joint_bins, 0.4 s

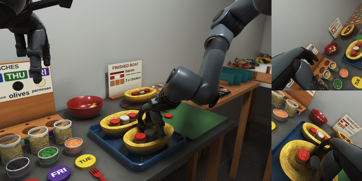R joints 51 19 -108 97 12 -86 130, 388 49 57, 1 -1 -100, 97 -24 1, 26, tips 17 17 108, 27 75 109, 6 44 75, -13 40 66. L joints 68 112 -109 123 -3 4 85, 481 336 299, 16 -8 -98, -86 47 -17, 75, tips 17 -1 124, 28 -93 125, 6 -92 125, -13 -40 66. Torso joints 882. Base. Camera 16 506 392, 66 -68 -31, -72 -70 1

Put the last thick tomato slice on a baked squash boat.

140 163 133 167 129 126 121 75 128 128 128 128 130 128 128 128 128 128 128 128 126 128 131 127 118 130 139 199 128 128 128 128 128 128 128 128 128 128 128 128 127 128 128 128
